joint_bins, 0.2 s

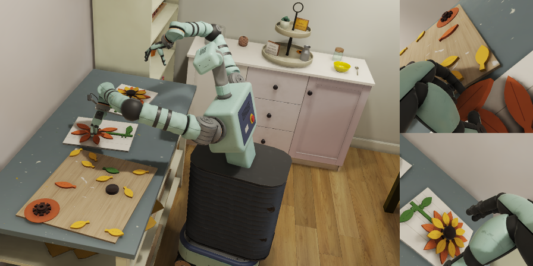R joints 146 68 -82 107 -118 108 -144, 516 -112 299, 0 0 -100, 100 0 0, 81, tips 13 -10 103, 18 89 104, 3 90 105. L joints 121 53 -103 78 -138 128 -72, 639 268 56, 15 2 -99, 27 -96 2, 17, tips 14 -18 90, 14 -59 92, 5 -37 57. Torso joints 102. Base. Camera -250 1630 1173, 23 -80 -56, -94 -34 10

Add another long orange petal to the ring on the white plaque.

128 128 128 128 128 128 128 255 128 128 128 128 128 128 128 128 128 131 122 127 128 126 116 113 44 128 128 128 128 128 128 128 128 128 128 128 128 128
